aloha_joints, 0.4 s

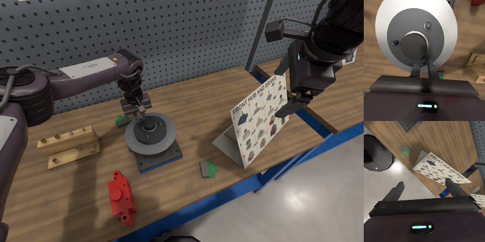R joints 154 52 -123 121 -82 27 -107, 443 -235 454, 29 0 -96, 94 -19 28, 110. L joints 90 17 -113 52 -71 14 151, 620 182 142, 1 0 -100, -40 91 0, 18. Torso joints 864. Base. Head 0 50. Camera 133 -1 720, 63 0 -77, 0 -100 0
[1.572, 0.305, -1.968, 0.907, -1.245, 0.236, 2.629, 0.17, 2.693, 0.911, -2.139, 2.106, -1.433, 0.466, -1.863, 1.00, 0.864, 0.000, 0.000, 0.000, -0.001, 0.879]

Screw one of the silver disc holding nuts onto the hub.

[1.646, 0.264, -2.165, 0.934, -1.126, 0.390, 1.999, 0.00, 2.691, 0.909, -2.140, 2.101, -1.432, 0.466, -1.866, 1.00, 0.864, 0.000, 0.000, 0.000, 0.000, 0.879]
